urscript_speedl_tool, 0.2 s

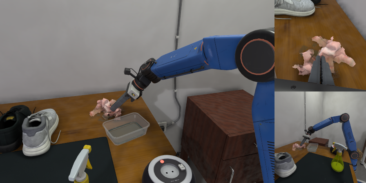R -108 533 870, -67 74 5, 8 0 100, 3. Camera 562, 1 45 89, 100 -1 0

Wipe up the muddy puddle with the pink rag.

speedl(in_tool([0.075, -0.114, 0.068, 0.00, 0.00, 0.00]), a=5)
rq_move(245)
